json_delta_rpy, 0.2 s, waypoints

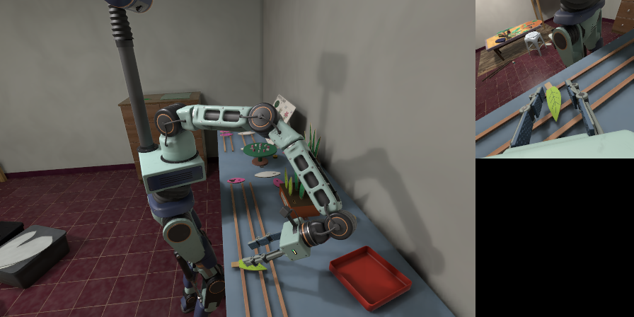R 144 -409 878, -61 54 -58, 65 76 3, 53. Base. Camera -93 -897 1460, 34 83 -43, 92 -40 -4

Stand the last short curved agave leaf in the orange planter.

{"arm": {"position": {"x": -4.7, "y": -6.0, "z": -10.6}, "rotation": {"roll": -1.1, "pitch": 0.6, "yaw": -0.6}}, "base": {"forward": 0.2, "left": -0.3, "turn_left": 0.0}}
